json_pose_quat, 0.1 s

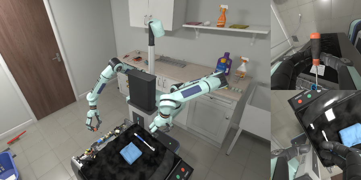R -387 -348 1091, 0 16 -99, -87 49 8, 31, tips 0 -28 159, 15 26 160, -15 25 160. L -564 225 880, -35 -30 -89, 94 -9 -34, 20, tips 0 22 176, 15 -21 177, -15 -20 177. Camera -961 -733 1869, 59 60 -54, 69 -73 -6
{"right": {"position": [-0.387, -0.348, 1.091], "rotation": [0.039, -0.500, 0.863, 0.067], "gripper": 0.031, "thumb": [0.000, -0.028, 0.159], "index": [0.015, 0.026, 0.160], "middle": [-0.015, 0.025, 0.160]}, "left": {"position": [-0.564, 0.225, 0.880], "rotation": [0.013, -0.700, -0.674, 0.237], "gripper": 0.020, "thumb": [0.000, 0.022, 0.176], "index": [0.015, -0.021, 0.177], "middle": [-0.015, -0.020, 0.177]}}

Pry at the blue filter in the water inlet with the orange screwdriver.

{"right": {"gripper": 0.030, "thumb": [0.000, -0.027, 0.159]}, "left": {"position": [-0.568, 0.220, 0.873], "rotation": [0.009, -0.700, -0.672, 0.241], "gripper": 0.005, "thumb": [0.000, 0.005, 0.170], "index": [0.015, -0.008, 0.172], "middle": [-0.015, -0.007, 0.173]}}
